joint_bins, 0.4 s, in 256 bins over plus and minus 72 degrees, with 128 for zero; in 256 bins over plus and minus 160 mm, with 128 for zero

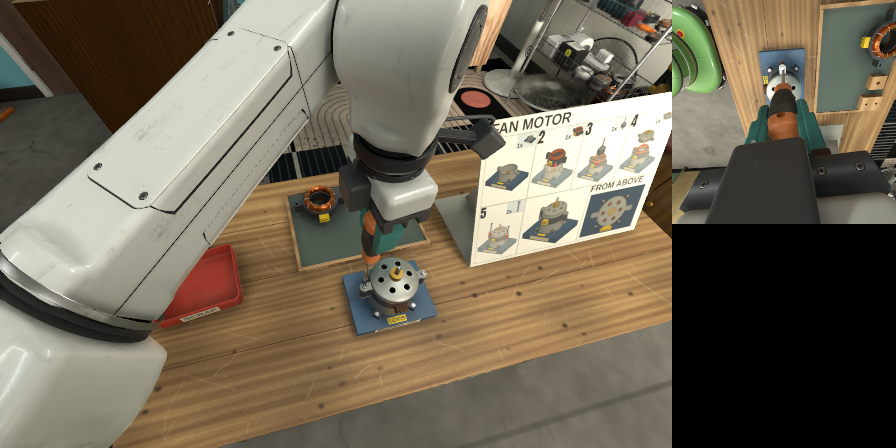R joints -71 82 80 116 -88 -102 -143, 698 88 269, 0 -2 -100, 99 15 0, 31. Torso joints 489. Base. Head -12 56. Camera 512 181 578, 55 -11 -83, -20 -98 0

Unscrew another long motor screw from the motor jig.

128 128 128 128 128 126 214 1 128 128 128 128 128 128
